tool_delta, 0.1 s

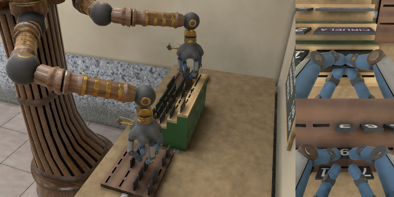R -20 800 895, 0 100 1, 92 0 40, 28, tips 0 -24 178, 24 0 179, 0 23 178, -24 0 179. L 206 671 1361, 3 100 -1, -40 2 92, 6, tips 0 13 176, 11 2 176, -2 -12 176, -13 -1 176. Base. Camera 880, -1 51 86, 100 1 0

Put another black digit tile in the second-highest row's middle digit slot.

R501501517500499500501t500500500i500500499m501501500r500500499 L500501500500500500494t499480486i471492478m506530477r529508478 B500500500
